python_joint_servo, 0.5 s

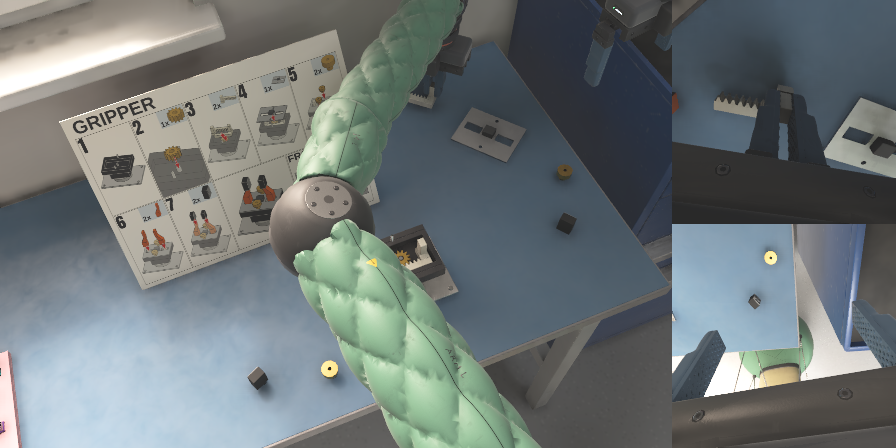R joints 110 51 -91 116 -73 97 -115, 669 -215 287, 0 0 -100, 0 -100 0, 110. L joints 94 7 -104 62 99 -79 0, 949 -99 39, 1 0 -100, -80 -60 -1, 9. Torso joints 517. Camera 258 396 969, 49 -19 -85, -48 -87 -8
right.servo_j([1.912, 0.899, -1.592, 2.017, -1.281, 1.699, -2.006])
right.gripper.move(0.110)
left.servo_j([1.643, 0.130, -1.814, 1.082, 1.728, -1.385, 0.005])
left.gripper.move(0.009)
torso.move(0.517)

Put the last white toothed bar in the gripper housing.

right.servo_j([1.910, 0.901, -1.594, 2.018, -1.284, 1.696, -2.008])
left.servo_j([1.737, 0.399, -1.769, 1.507, 1.727, -1.437, -0.636])
left.gripper.move(0.000)
torso.move(0.519)
